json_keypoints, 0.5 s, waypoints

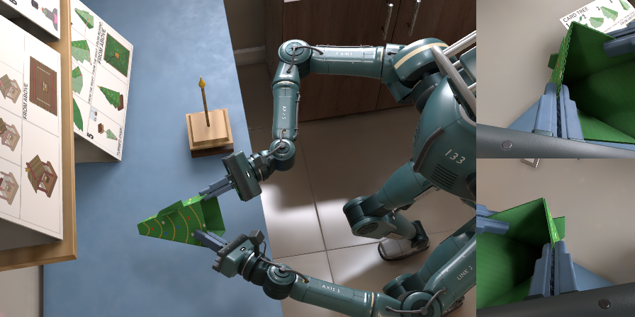R 671 -90 232, 99 15 0, 12 -81 57, 1. L 714 -5 220, 58 -82 -2, -66 -45 -61, 1. Base. Camera 788 612 1572, -14 -49 -86, -93 36 -5
{"right": {"points": [552.4, -107.9, 232.1, 669.8, -81.6, 226.3, 672.4, -98.8, 238.5]}, "left": {"points": [644.6, 92.7, 222.4, 706.6, -10.2, 213.6, 720.6, -0.7, 226.5]}, "base": [0.0, 0.0, 0.000]}

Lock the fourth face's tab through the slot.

{"right": {"points": [551.4, -108.5, 231.7, 667.6, -73.6, 221.2, 672.5, -107.4, 245.2]}, "left": {"points": [645.0, 92.1, 222.6, 707.7, -10.3, 213.1, 720.8, -1.4, 225.3]}}
